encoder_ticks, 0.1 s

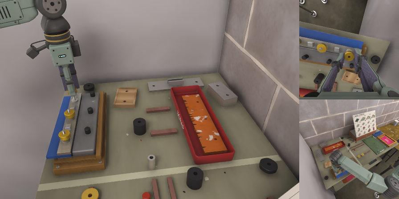R joints -45 113 94 76 67 92 -168, 811 56 98, 0 0 -100, 68 73 0, 26. Torso joints 619. Base. Camera 391 -442 484, 71 39 -59, 47 -88 -3
1533,3335,3112,2915,2809,3095,139,26,619,0,0,2048

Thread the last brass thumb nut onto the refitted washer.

1531,3327,3117,2924,2815,3085,135,15,619,0,0,2048
